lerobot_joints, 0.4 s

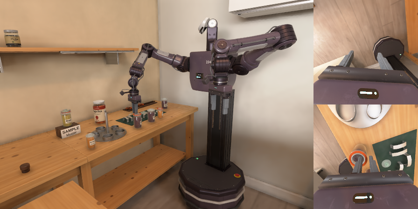R joints -53 132 33 101 -58 18 145, 483 -330 111, 0 0 -100, -15 -99 0, 20. L joints 138 53 -132 111 -79 24 118, 446 288 233, -1 0 -100, -38 -93 0, 73. Torso joints 618. Base. Camera 1263 727 494, -66 -71 -25, -72 69 -3
{"right_j1.pos": -53.3, "right_j2.pos": 131.7, "right_j3.pos": 32.8, "right_j4.pos": 100.9, "right_j5.pos": -58.0, "right_j6.pos": 17.7, "right_j7.pos": 144.6, "right_grip.pos": 18, "left_j1.pos": 138.0, "left_j2.pos": 52.8, "left_j3.pos": -132.4, "left_j4.pos": 110.8, "left_j5.pos": -79.3, "left_j6.pos": 24.5, "left_j7.pos": 117.6, "left_grip.pos": 66, "t1.pos": 617.7, "forward.pos": 0.0, "left.pos": 0.0, "turn_left.pos": 0.0}

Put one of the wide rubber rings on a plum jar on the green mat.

{"right_j1.pos": -50.6, "right_j2.pos": 131.5, "right_j3.pos": 33.0, "right_j4.pos": 101.8, "right_j5.pos": -60.0, "right_j6.pos": 19.0, "right_j7.pos": 144.6, "right_grip.pos": 18, "left_j1.pos": 138.1, "left_j2.pos": 52.9, "left_j3.pos": -132.4, "left_j4.pos": 110.9, "left_j5.pos": -79.3, "left_j6.pos": 24.5, "left_j7.pos": 117.6, "left_grip.pos": 66, "t1.pos": 617.6, "forward.pos": -0.1, "left.pos": 0.1, "turn_left.pos": 0.0}
